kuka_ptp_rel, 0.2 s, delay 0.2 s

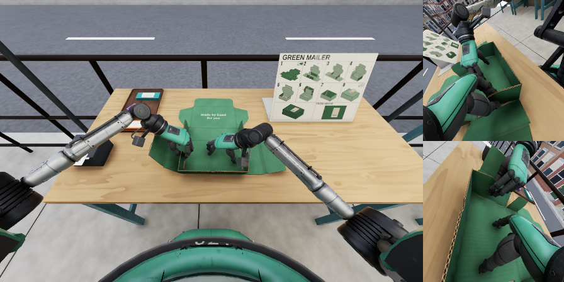R joints 22 28 -37 103 50 -65 -29, 432 -44 15, 2 1 -100, 42 91 2, 96, tips 15 -9 124, 24 101 126, 5 104 124, -10 41 62, -21 40 56. L joints 42 44 -51 96 88 -72 -52, 415 111 51, -13 -1 -99, -3 100 0, 0, tips 15 -40 124, 23 -53 124, 7 -54 125, -10 -41 57, -22 -40 52. Torso joints 286. Base. Head 0 49. Camera 111 0 552, 60 0 -80, 0 -100 0

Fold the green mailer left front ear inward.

R: GRIP(92.8)
L: PTP_REL {A1 -0.40, A2 0.66, A3 0.24, A4 1.14, A5 -0.13, A6 0.52, A7 0.35}
L: GRIP(0.2)
L: SET_thumb({thumb_x -0.4, thumb_y 6.6, thumb_z 2.2})
L: SET_index({index_x 0.7, index_y -1.8, index_z 1.2})
L: SET_middle({middle_x 0.6, middle_y -3.3, middle_z 1.7})
L: SET_ring({ring_x 0.1, ring_y -0.8, ring_z -1.0})
L: SET_little({little_x -0.4, little_y -1.0, little_z -0.3})
